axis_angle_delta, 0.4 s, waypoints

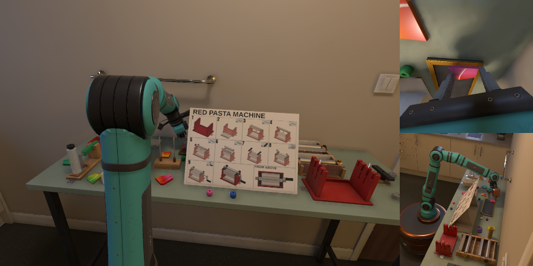R 674 -276 867, -2 -37 -93, 100 -6 0, 57. Base. Camera -240 -58 1343, 87 -28 -41, -29 -96 3

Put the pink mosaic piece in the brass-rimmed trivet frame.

position: 0.0 0.1 -0.1; rotation: 0.95 -0.31 0.01 0.5; gripper: 6.7
